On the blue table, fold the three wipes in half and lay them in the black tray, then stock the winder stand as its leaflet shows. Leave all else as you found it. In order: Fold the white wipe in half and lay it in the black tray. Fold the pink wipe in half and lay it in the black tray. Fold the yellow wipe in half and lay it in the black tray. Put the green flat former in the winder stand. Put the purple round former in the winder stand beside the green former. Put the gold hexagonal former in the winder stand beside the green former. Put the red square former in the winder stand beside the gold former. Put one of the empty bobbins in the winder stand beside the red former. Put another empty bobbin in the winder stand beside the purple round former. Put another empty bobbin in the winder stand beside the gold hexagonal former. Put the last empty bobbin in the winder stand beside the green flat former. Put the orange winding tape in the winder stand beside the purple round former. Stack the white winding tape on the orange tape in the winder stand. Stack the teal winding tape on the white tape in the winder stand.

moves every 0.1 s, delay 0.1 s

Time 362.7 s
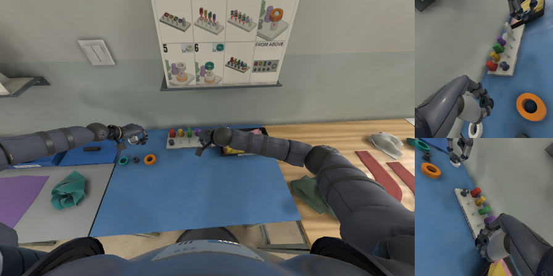C552 R497649349505599513438493578010t514532625i524555626m506559625r490543557l478541551e587597296 L415649354497599514439509422010t515468624i523440625m506445625r490458557l478459552e370562269 E500552

R486496514500498500500 L518498503
R486497514500497500500 L518499502
R487498515501497500500 L518499502e505499509
R487500515501498500500 L518499503
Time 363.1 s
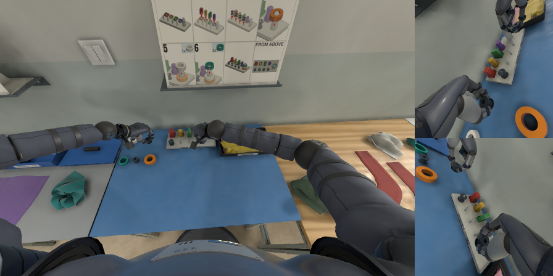C552 R491648355505599512435494576010t514532625i524555626m506559625r490543557l478541551e580595300 L423649355497599513439509422010t515468624i523440625m506445625r490458557l478459552e372563272 E500552

R489503513500498501500 L516499503
R492505511e490496505 L515499502
R495505508e493497504 L512499501
R497504504e495501501 L509499501
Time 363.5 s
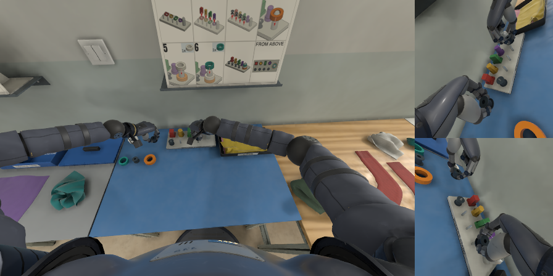C552 R487649361504599513433493574010t514532625i524555626m506559625r490543557l478541551e574594302 L430648357497599514439509422010t515468624i523440625m506445625r490458557l478459552e374563276 E500552

R499504501 L505499501
hold
hold
hold
R501501500 Lt499494499i499504499r500499499l500499499
